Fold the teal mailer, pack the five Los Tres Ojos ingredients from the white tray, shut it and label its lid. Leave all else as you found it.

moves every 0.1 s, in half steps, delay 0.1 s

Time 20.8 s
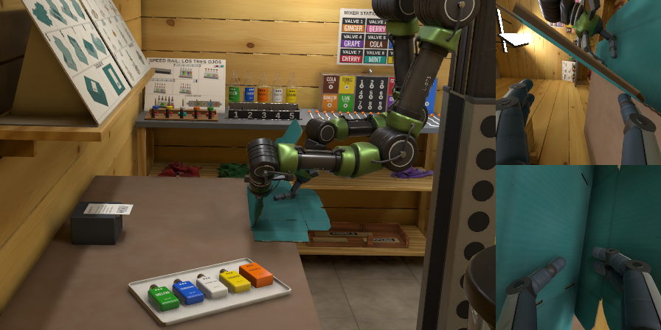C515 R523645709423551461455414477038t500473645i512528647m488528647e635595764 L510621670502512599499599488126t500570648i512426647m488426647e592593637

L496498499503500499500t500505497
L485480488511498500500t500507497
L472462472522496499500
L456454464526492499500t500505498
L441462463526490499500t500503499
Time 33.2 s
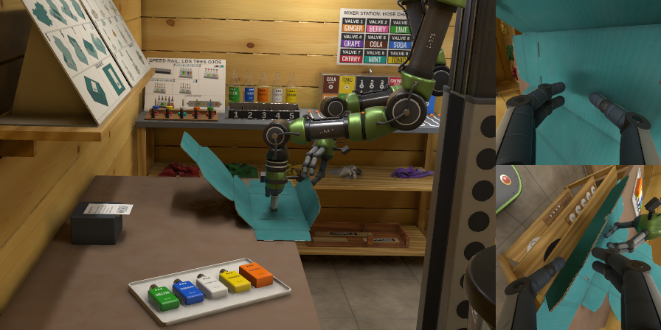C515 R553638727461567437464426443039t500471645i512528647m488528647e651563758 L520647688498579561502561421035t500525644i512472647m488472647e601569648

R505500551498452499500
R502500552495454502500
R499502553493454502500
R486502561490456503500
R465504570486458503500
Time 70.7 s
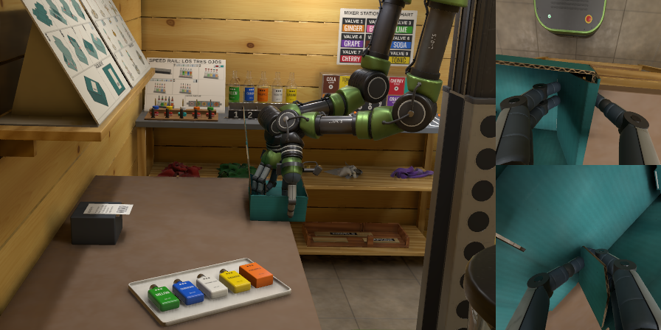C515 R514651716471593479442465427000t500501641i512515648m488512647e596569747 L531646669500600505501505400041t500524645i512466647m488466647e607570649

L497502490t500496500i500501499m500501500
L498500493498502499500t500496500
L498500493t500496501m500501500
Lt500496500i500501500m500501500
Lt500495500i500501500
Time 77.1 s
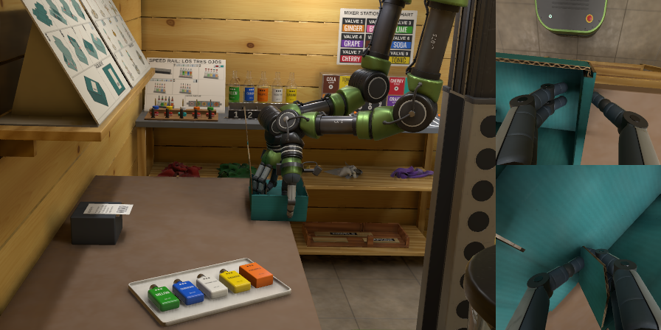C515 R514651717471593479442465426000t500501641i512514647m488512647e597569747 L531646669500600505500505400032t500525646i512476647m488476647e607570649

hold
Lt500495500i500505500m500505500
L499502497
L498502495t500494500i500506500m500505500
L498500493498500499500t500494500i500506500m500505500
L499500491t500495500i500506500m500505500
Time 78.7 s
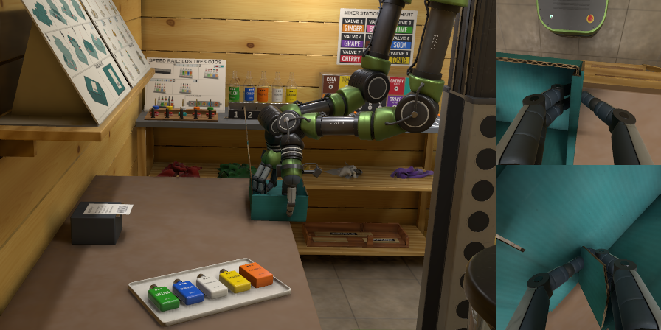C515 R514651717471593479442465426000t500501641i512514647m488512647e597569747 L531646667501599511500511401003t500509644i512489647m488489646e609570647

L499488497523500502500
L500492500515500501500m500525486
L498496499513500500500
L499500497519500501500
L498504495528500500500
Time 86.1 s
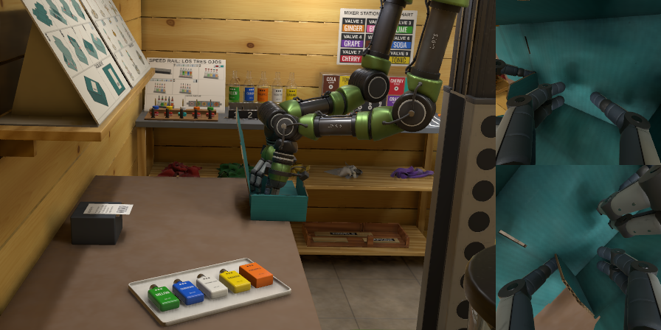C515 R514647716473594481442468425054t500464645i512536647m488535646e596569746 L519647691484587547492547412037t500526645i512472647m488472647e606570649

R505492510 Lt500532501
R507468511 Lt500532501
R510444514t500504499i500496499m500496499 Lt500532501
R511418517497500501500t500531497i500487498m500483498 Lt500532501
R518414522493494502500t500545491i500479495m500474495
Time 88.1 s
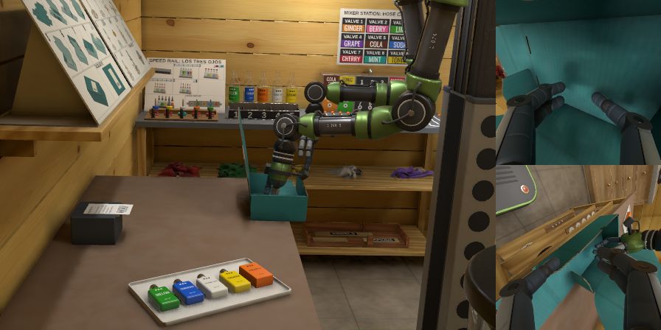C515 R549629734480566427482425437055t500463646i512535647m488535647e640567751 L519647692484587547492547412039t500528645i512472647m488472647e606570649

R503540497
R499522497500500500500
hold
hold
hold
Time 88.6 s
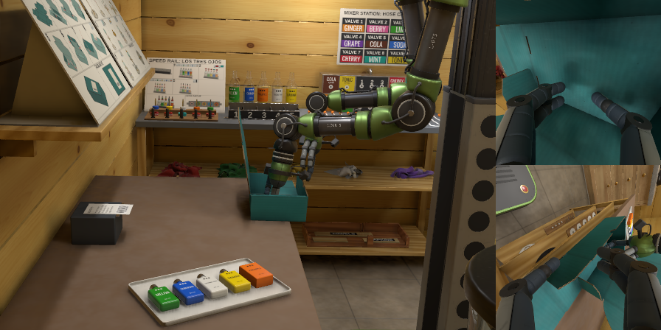C515 R550636733479564426482424438055t500463646i512535647m488535647e641567750 L519647692484587547492547412039t500528645i512472647m488472647e606570649

R496502499
hold
hold
R494502498
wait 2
R480502503
R464502506
R437502504
R418502497500498500500
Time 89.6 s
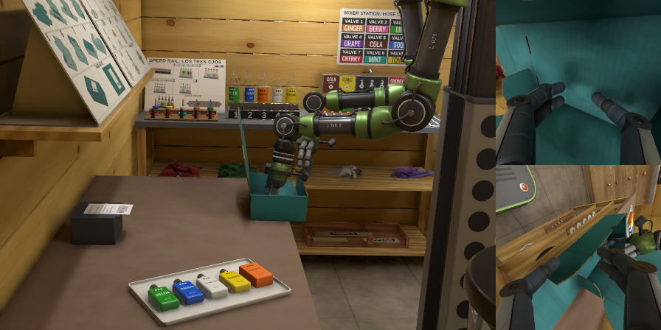C515 R547636734479564426482424438055t500463646i512535647m488535647e639568750 L519647692484587547492547412039t500528645i512472647m488472647e606570649

R407502476501492498500
R407502452501486498500
R423502431503476499500
R448506417502466501500
R477506412502460501500
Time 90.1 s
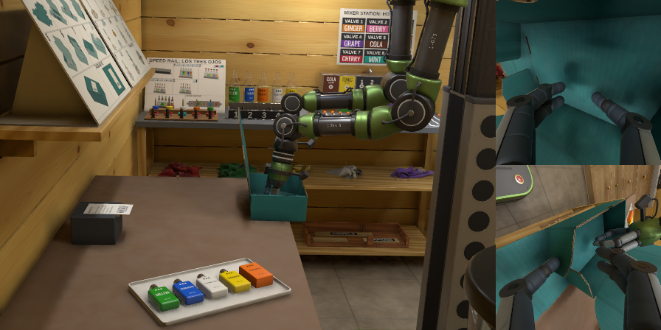C515 R530636726487565425488424436055t500463646i512535647m488535647e621571754 L519647692484587547492546412039t500528645i512472647m488472647e606570649

R501508413502454501500
R524506419503454499500
R540508427503452499500t500501500
R550506442502454501500
R554506454500460500500
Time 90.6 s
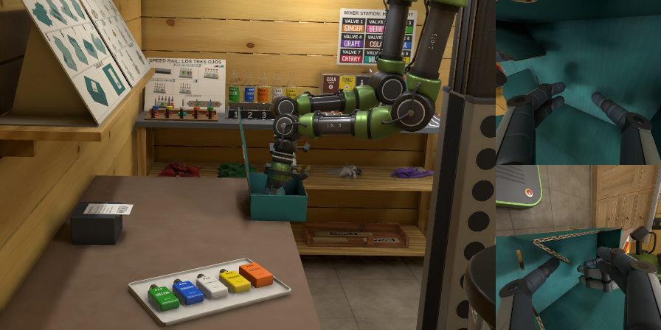C515 R534637709512567426510425434055t500463646i512535647m488535647e612571754 L519647692484587547492546412039t500528645i512472647m488472647e606570649

R543504471500472500500
R525504484501482498500
R511502493
R503504497499498497500
R490504503499508497500
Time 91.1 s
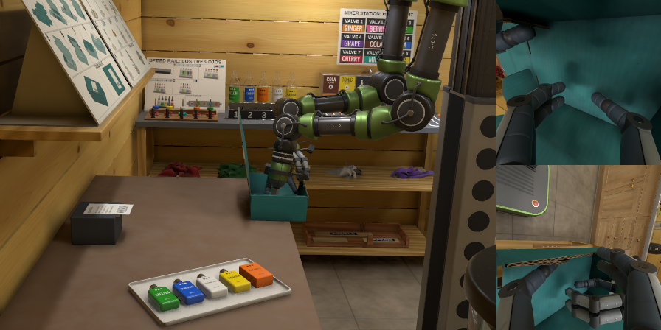C515 R541638705523567430522426436056t500462646i512535647m488535647e613571754 L519647692485587547492546412039t500528645i512472647m488472647e606570649

R476502512499518497500t500503500
R456500526499530497500
R442498540498540499500
R440498557498546499500
R451496569496546499500t500500499
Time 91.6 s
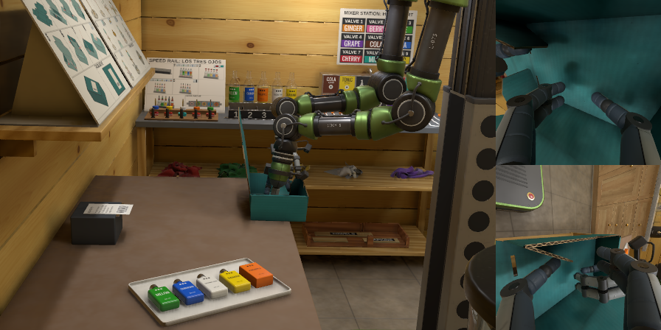C515 R534637710511566426510425434053t500465646i512535647m488535647e612571754 L519647692484587547492547412039t500528645i512472647m488472647e606570649

R472492581496542499500t500499500
R494486590494534500500
R518480601491520501500
R536476609489508500500
R541484613487504501500
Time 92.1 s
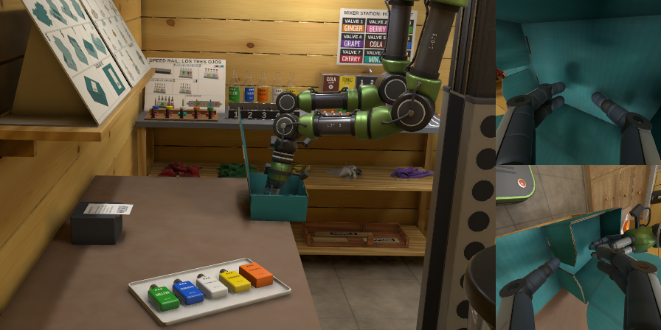C515 R531634728493562422494422438054t500464646i512535647m488535647e617571754 L519647692484587547492547412039t500528645i512472647m488472647e606570649

R540496617487504501500
R534514620487504501500
R529526622489506500500
R525538621489508500500
R523548615491510501500
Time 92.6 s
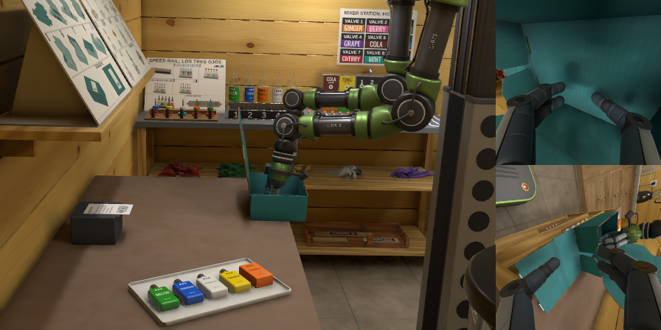C515 R539635754489554417492416446054t500464646i512535647m488535647e619571752 L519647692484587547492547412039t500528645i512472647m488472647e606570649

R516568600491510501500
R512586583491512501500
R504588563493510502500
R502574546496510500500
R499546525
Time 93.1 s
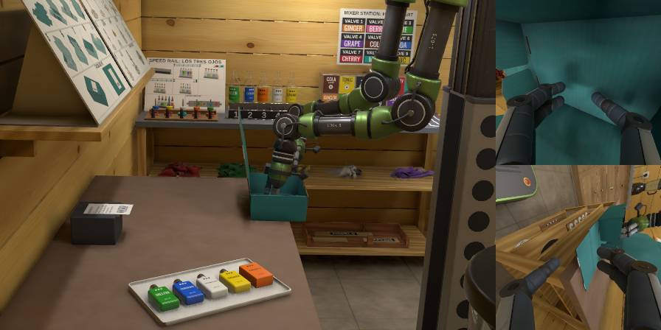C515 R542649773481547414490412454054t500464646i512535647m488535647e609571759 L519647692484587547492546412039t500528645i512472647m488472647e606570649

hold
hold
Lt500531501
hold
hold
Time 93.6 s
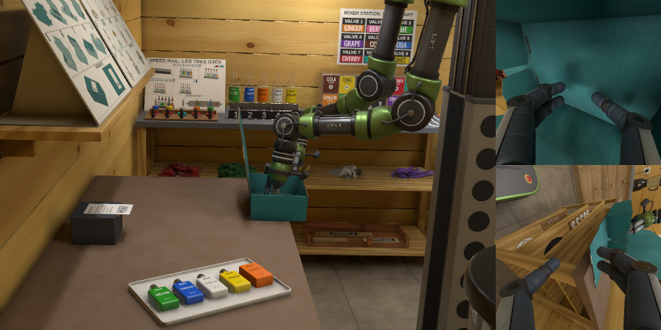C515 R542653775479547414489412454054t500464646i512535647m488535647e606570763 L519647692484587547492546412039t500528645i512472647m488472647e606570649

R497516497t500508500i500491500m500491500
R496534494t500503500i500498500m500498500
R493556491t500514497i500489498m500489498
R491566484499500502500t500505500i500495500m500495500
R489554466502500505500t500504500i500495500m500495500
R490532447504500508500t500501501i500497501m500497501
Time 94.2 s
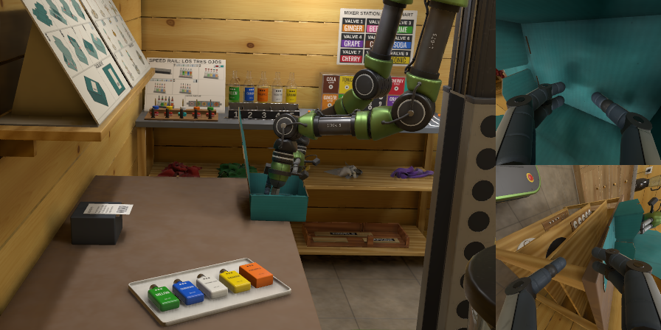C515 R542661774480547414489412455035t500474644i512526646m488526646e602569766 L519647692484587547492546412039t500528645i512472647m488472647e606570649

R491502439503500510500t500512497i500491498m500491498
R492474441500498513500t500502500i500498500m500498500
R491448454495496513500t500508498i500493498m500493498
R489428462489494511500t500495502i500502501m500503501
R484414456480490503500m500504501
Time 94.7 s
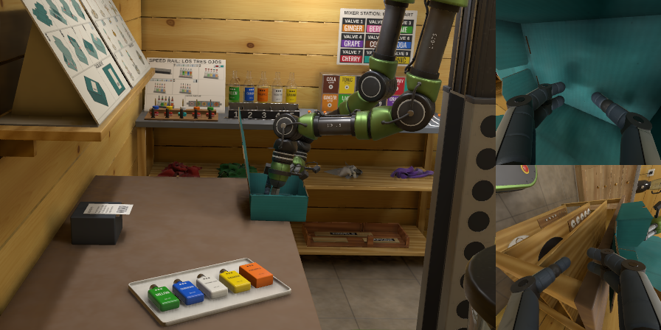C515 R540661763477545414496411454023t500480644i512520646m488520646e607570760 L519647692484587547492546412039t500528645i512472647m488472647e606570649

R479408441474486495500m500506502
R469410424481484489500m500505501
R458416412492482486500
R453428408509480488500i500502500m500500499
R449442408522480491500m500499500
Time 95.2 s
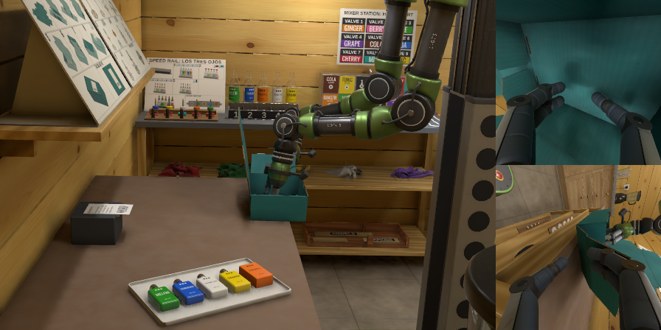C515 R536642751487535407497406465030t500476646i512521646m488525647e611571757 L519647692484587547492546412039t500528645i512472647m488472647e606570649

R450454415534482495500
R453466420539484498500i500503501m500499500
R460476430543488499500
R466486436545492500500
R473496445547496500500
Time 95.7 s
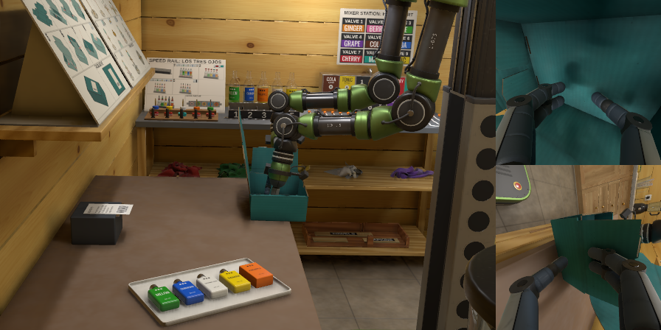C515 R527633734500556417499417444030t500476646i512523647m488523646e610571755 L519647692484587547492546412039t500528645i512472647m488472647e606570649

R478506451547498500500
R483518455548500499500
R485526460549500499500i500504501
R490532469549500499500m500503502 Lt500530501
R493532478549500499500
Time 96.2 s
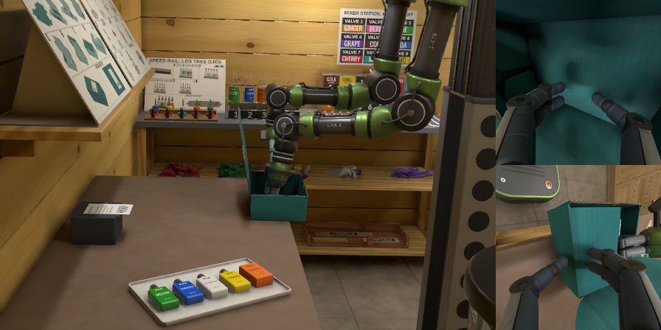C515 R524634725501581441501441419029t500476646i512523646m488521646e608571753 L519647692484587547492546412039t500529645i512472647m488472647e606570649

R495534485549500499500i500499500
R498536489549500499500
R499540491549500499500t500501500
R499544491548500499500i500498500m500499500 Lt500530501
R500540494541500498500
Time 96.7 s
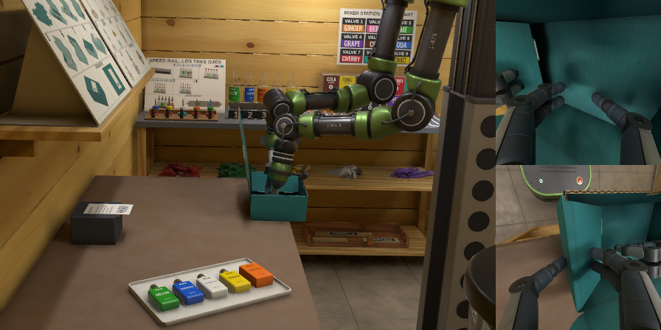C515 R523640722500596473501473404032t500475646i512524647m488525647e602570750 L519647692484587547492546412039t500528645i512472647m488472647e606570649

R500534496532500499500t500501499m500498499
R498522499522500499500t500502499i500498500
Ri500498500m500498499
Ri500498500
Lt500530502
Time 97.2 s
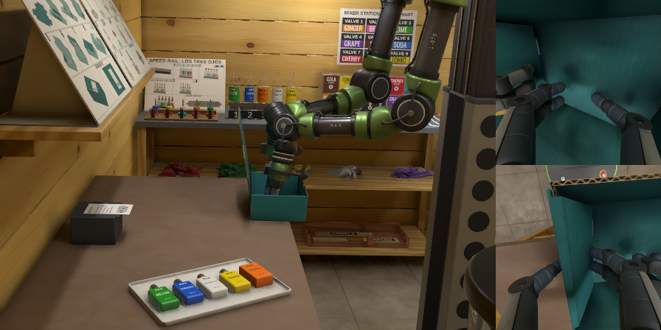C515 R523645721500600495501495400031t500475645i512523647m488523646e597569745 L519647692484587547492547412038t500528645i512472647m488472647e606570649

Rt500502500
hold
Rt500512497i500490498m500491498
R499508504t500523490i500481493m500482494
R498506506t500532483i500475489m500475490
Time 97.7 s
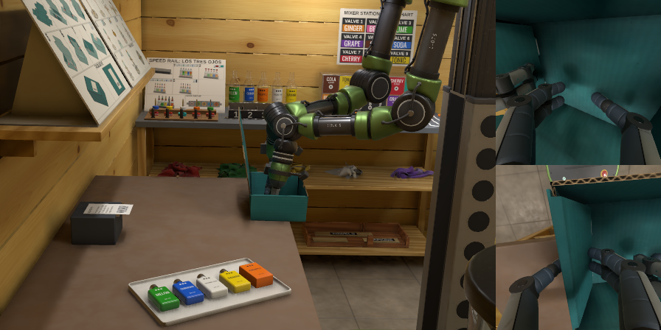C515 R523646722500600495501495400025t500478645i512520646m488520646e597569745 L519647692484587547492547412038t500528645i512472647m488472647e606570649

R498504506501500498500i500480491m500482492 Lt500529502
R498502506t500529485i500481492m500482493
R497502507t500528487i500482493
R497500507t500526487
R496500505503502499500t500526487i500484494m500485495
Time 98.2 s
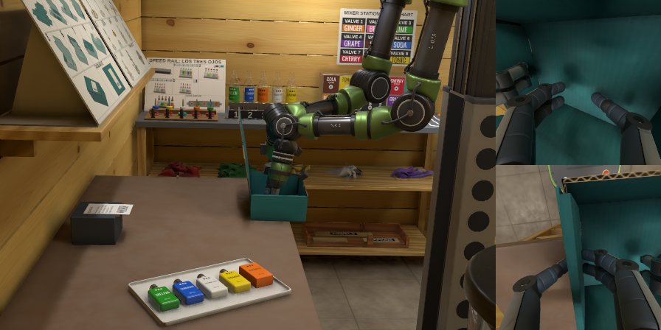C515 R523647724500600496501496400004t500487642i512508642m488508642e597569746 L519647692484587547492546412038t500528645i512472647m488472647e606570649

R497498503i500486495m500487495
Ri500484494m500485494
R497500501496500499500t500523487i500483493m500484493
R497498501487500500500t500524487
R497496503478500501500
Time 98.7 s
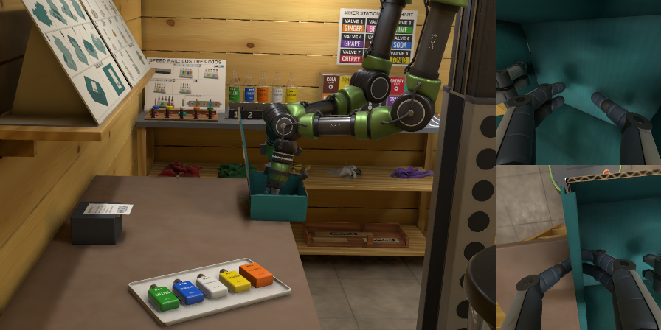C515 R523646724500600495500495400003t500489642i512509644m488509643e597569746 L519647692484587547492546412038t500528645i512472647m488472647e606570649

R497494503468500499500
R497492503468500499500i500482491m500482492
R497492501475500499500
R497492501482500502500t500524486i500480490m500481491 Lt500528502
R500494500485500501500
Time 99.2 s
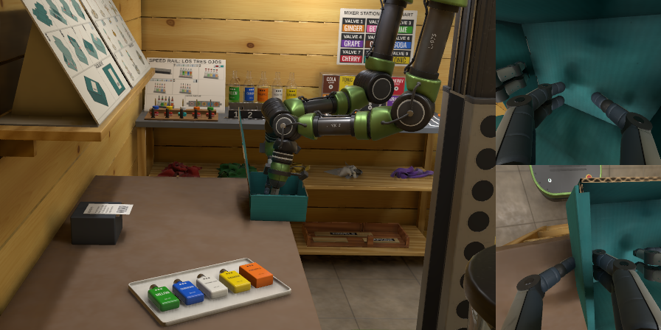C515 R523646724501597476500476403003t500489642i512510645m488509645e601570749 L519647692485587547492546412038t500528645i512472647m488472647e606570649

R499498502480500501500
R500502506470500500500
R499506508462500499500
R500510511456500498500t500524487i500479489m500480489
R498514510458500499500
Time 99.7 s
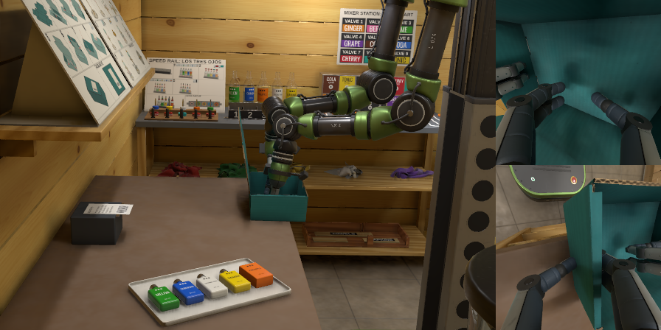C515 R523646725501591458500458409003t500490641i512510646m488511645e604570751 L519647692484587547492546412038t500528645i512472647m488472647e606570649

R499518508461502501500t500522489i500477488m500478488
R500524506470502501500t500520490i500475486m500475487
R499530502474502501500
R499534502477500500500t500520489i500474488m500475488
R499536502477500498500
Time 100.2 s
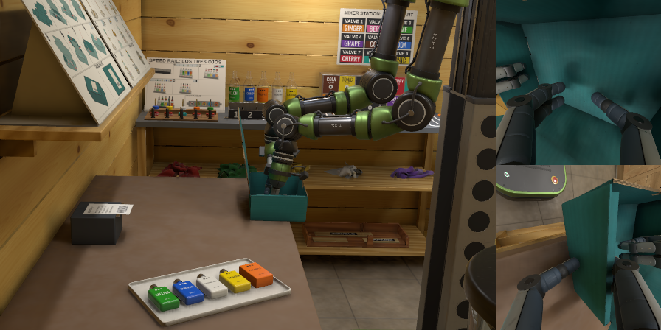C515 R523648726500581441500441419005t500493639i512515646m488515646e605570753 L519647692484586548492547412038t500528645i512472647m488472647e606570649

R500536500477500498500
R500534500
hold
Lt500527503
Rt500518493i500472489
hold
Lt500528502
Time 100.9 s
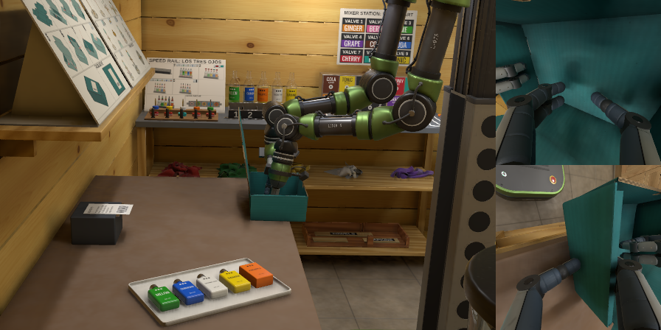C515 R523648726500580440500440420005t500495637i512517645m488517645e604570753 L519647691484586548491547412038t500527645i512472647m488472647e606570649

R500526500485500499500 L503526499
R500520500494500498500 L503524499
R498510499503500497500 L503520499
R495502496511500498500 L500518496t500529502
R486498486513500499500 L490516486t500529501
R472496477511500500500 L480516473
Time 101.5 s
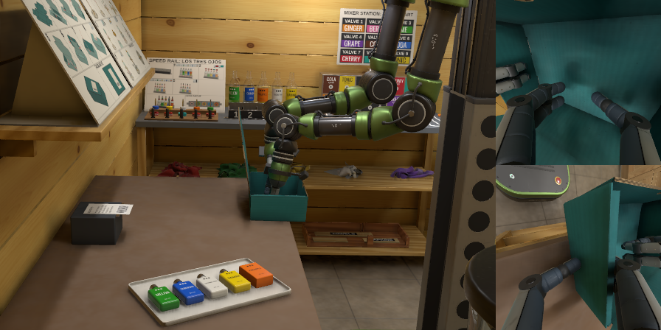C515 R523648726501584446500446416003t500495639i512515646m488515646e604570753 L519647692484587548492547412039t500528646i512472647m488472647e606570649

R460498464t500519489 L466516460
R455500455 L459516450503498499500
R452500452 L456518445
R451502450500498500500 L455518443500498500500
R451502450 L455518443
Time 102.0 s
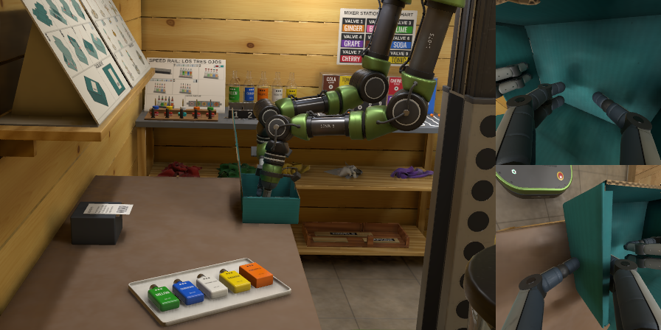C515 R515647719501587450500450413002t500494640i512513646m488514646e596569750 L512646685484586548493548412040t500530646i512472647m488472647e602569649

R451502450500498500500 L455518443500498500500
R450502451 L455518443
R448502451 L455518443500498500500t500526501
R449502449500498500500 L455518443
R451502450 L456518445t500526500
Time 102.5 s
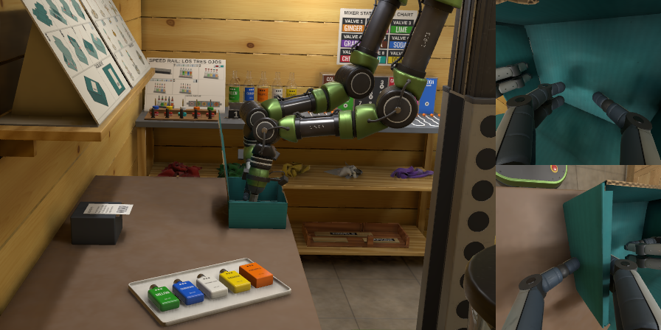C515 R505647709501587450501450413002t500494640i512513646m488514646e583565745 L502646675484586548494548412040t500530646i512472647m488472647e594568648

R458502457 L462518452500498500500t500525500
R468502467 L472518462
R480502480 L484518475
hold
hold
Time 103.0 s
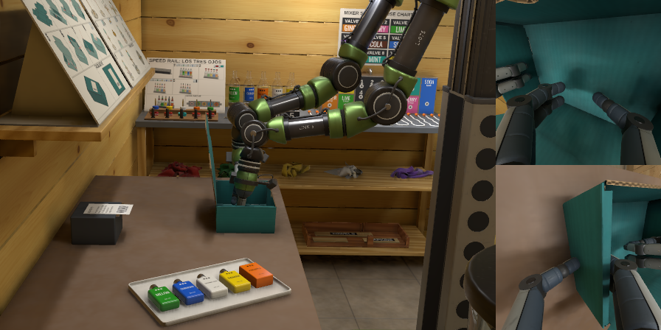C515 R497647701502587450502450413002t500494640i512513646m488514646e572559740 L494647667483586548495547412041t500530645i512472647m488472647e587566647

L503516493
hold
Lt500524502
Rt500511495i500488495m500487495 L504512495t500534499i500491500m500491500
R500500496t500499500i500499500m500499500 L504506500t500545495i500482500m500483500
Rt500498500i500501500m500501500 L507488503498500499500t500556490i500476500m500476500
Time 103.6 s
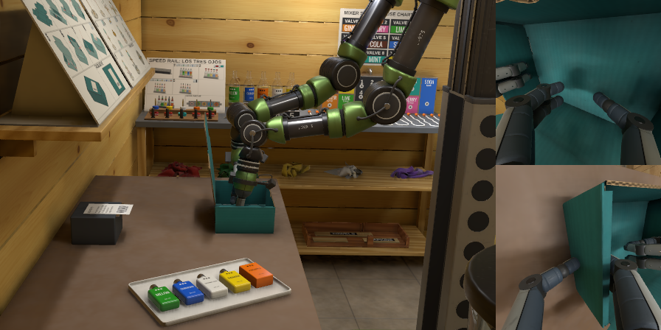C515 R496647701502587450502450413003t500494640i512514647m488514646e572559739 L494646666483586547495547412048t500533646i512468647m488468647e587565647

R500500494t500497500i500502500m500502500 L512470507496498500500t500558486i500473499m500474499
R500500494t500497500i500503499m500503499 L518448509489498502500m500481499
R500496494t500490503i500509500m500508500 L522422510483496504500i500490499
R503486499506498500500t500483505i500509500m500509500 L526400505478494509500t500489506m500496500
R504468501513498500500t500484504 L539402493475494510500t500476510
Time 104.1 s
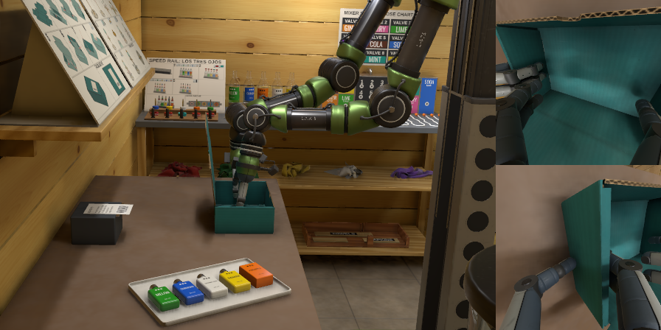C515 R496647699502587451502451413018t500486642i512521647m488521647e572559739 L495636668480590540496540408126t500590634i512439647m488439646e592567648

R504446506520498503500t500491503m500503500 L551420477474494512500t500475510
R504424506528498506500 L562442453476494512500
R507410511528498510500 L573462435479494511500t500493502
R512402519520500514500 L580474423479494511500
R521412540511504517500 L581482419481494512500
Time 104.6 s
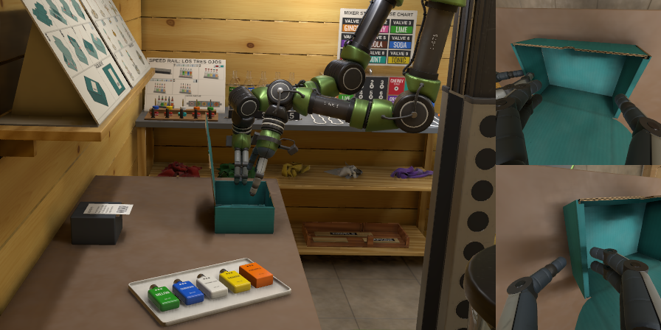C515 R496634701499594465505465406035t500473646i512525647m488525647e576561738 L507622660471593523497523403108t500564645i512439647m488438647e606570647

R531430567503510516500 L581484421481494512500
R538452593497514514500 L572486433483494511500
R542468612493516512500 L555488450486496508500
R544478621492516510500 L535492468490498505500
R546482624492518510500
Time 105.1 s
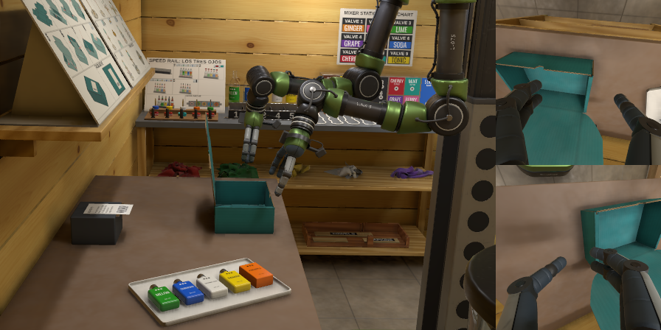C515 R503621718486593466501466406035t500473646i512525647m488525647e591567746 L521619645464592511500511401108t500563645i512439647m488438647e626571642

R546482624492518510500 L507500492497498501500
R546482624492518510500
R546482622493518508500
R546482622493518508500
R546482622493518508500
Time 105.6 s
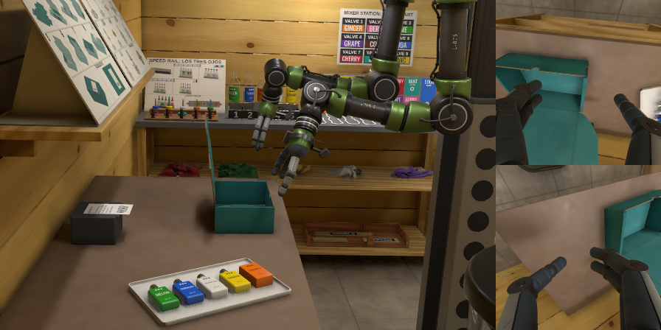C515 R511617744475589463491460409035t500473646i512525647m488525647e608571754 L523619644463592509500510400108t500563645i512439647m488438647e628570642

R544482621492518510500
R545484619493518508500
R543484614495516509500
R538486599495514507500
R529488577495512507500
